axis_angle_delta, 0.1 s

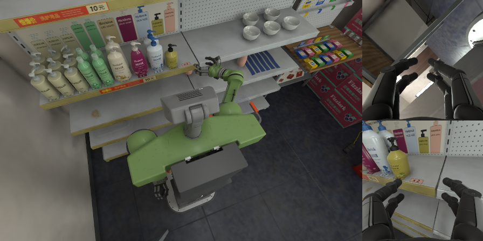R 506 -267 1094, 89 38 -26, 37 -93 -7, 84, tips 19 -50 146, 18 50 147, -18 50 146, -18 -51 147. L -67 234 452, -97 14 -19, 4 -71 -71, 20, tips 18 18 146, 18 -18 147, -18 -18 147, -18 18 147. Base. Camera -208 134 1863, 44 -16 -88, -35 -94 0

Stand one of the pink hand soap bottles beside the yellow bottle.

right position: -1.4 -6.2 -2.0; rotation: -0.01 0.47 -0.88 13.0; gripper: 8.4; thumb: 0.0 0.0 0.0; index: 0.0 0.0 0.0; middle: 0.0 0.0 0.0; ring: 0.0 0.0 0.0
left position: 0.0 0.0 0.0; gripper: 1.9; thumb: 0.0 0.0 0.0; index: 0.0 0.1 0.0; middle: 0.0 0.0 0.0; ring: 0.0 0.0 0.0
base: 0.0 0.0 0.0
